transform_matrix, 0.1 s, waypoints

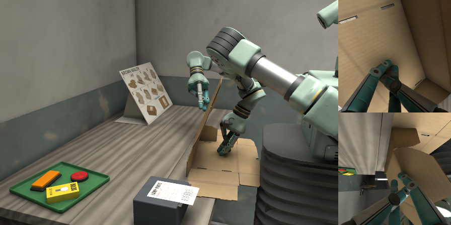R 475 -183 980, -26 66 -71, -91 6 40, 29, tips 0 34 129, 10 12 154, -15 8 156. L 374 -82 849, 41 12 -90, 88 19 43, 23, tips 0 -33 130, 10 -11 154, -9 -5 154. Base. Camera 260 904 1286, 29 -91 -29, -95 -31 0
right matrix: -0.308 -0.915 -0.261 0.475 -0.749 0.064 0.659 -0.183 -0.586 0.399 -0.705 0.980; gripper: 0.029; thumb: 0.000 0.034 0.129; index: 0.010 0.012 0.154; middle: -0.015 0.008 0.156
left matrix: -0.218 0.884 0.414 0.374 0.975 0.185 0.119 -0.082 0.028 0.430 -0.902 0.849; gripper: 0.023; thumb: 0.000 -0.033 0.130; index: 0.010 -0.011 0.154; middle: -0.009 -0.005 0.154
base: 0.000 0.000 0.000

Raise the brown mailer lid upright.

right matrix: -0.342 -0.911 -0.231 0.520 -0.701 0.083 0.709 -0.178 -0.626 0.405 -0.666 0.948; gripper: 0.033; thumb: 0.000 0.035 0.130; index: 0.016 0.018 0.156
left matrix: -0.213 0.880 0.424 0.377 0.977 0.179 0.118 -0.081 0.028 0.439 -0.898 0.846; gripper: 0.035; thumb: 0.000 -0.033 0.131; index: 0.022 -0.030 0.157; middle: -0.015 -0.008 0.155
